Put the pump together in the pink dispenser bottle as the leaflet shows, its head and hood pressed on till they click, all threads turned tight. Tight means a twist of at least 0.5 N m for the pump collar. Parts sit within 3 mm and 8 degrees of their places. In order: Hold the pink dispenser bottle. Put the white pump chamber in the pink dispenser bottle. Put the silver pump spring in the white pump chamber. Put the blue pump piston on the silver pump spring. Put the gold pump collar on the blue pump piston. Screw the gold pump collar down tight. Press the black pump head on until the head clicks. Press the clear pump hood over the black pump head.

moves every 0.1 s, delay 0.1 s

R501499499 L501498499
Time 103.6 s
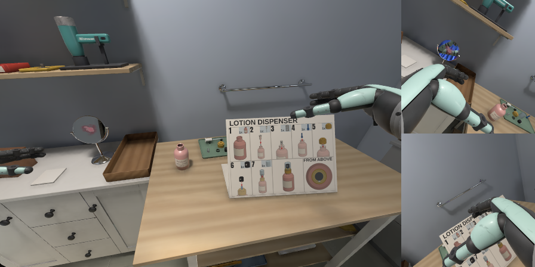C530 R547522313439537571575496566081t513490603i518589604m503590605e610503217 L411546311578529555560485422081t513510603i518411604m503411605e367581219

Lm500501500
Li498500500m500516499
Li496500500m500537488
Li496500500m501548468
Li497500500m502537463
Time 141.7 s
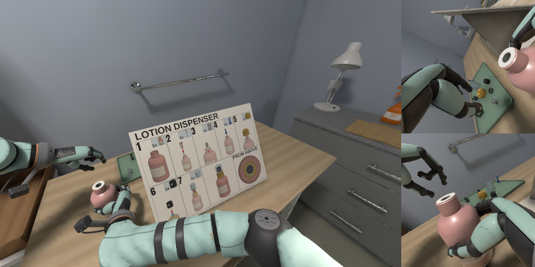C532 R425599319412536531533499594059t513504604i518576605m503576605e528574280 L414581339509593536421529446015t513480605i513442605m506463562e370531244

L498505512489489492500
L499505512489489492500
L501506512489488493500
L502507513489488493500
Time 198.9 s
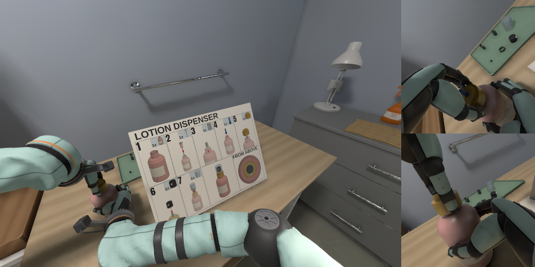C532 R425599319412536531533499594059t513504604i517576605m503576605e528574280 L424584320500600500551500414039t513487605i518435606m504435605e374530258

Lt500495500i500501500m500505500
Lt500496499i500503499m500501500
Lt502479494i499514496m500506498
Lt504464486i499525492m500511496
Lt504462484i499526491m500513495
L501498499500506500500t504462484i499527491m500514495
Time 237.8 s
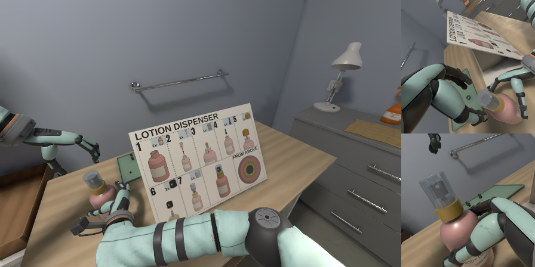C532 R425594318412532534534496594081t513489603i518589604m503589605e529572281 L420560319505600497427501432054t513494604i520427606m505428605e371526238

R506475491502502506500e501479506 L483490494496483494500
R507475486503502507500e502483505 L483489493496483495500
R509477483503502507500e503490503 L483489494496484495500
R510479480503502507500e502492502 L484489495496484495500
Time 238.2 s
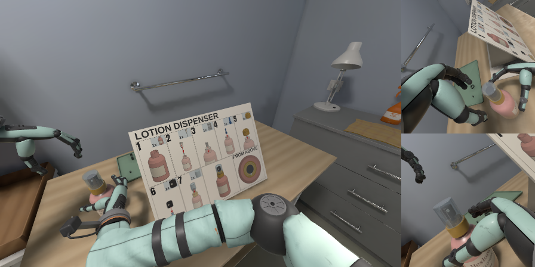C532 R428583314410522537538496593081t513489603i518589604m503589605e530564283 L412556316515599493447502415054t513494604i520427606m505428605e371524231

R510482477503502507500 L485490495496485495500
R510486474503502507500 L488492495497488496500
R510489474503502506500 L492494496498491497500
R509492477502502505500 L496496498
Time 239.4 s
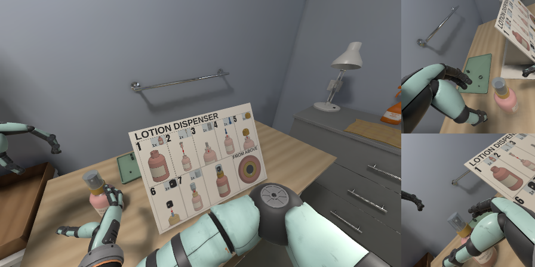C532 R435575298410507543543496590081t513489603i518589604m503589605e529560284 L406553315525597492467500405054t513494604i520427606m505428605e372522226

hold
hold
hold
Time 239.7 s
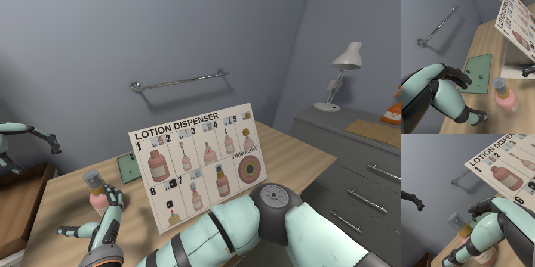C532 R435575298410507543543496590081t513489603i518589604m503589605e529560284 L405553315525597492467500405054t513494604i520427606m505428605e372522226

hold
hold
hold
hold
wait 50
done
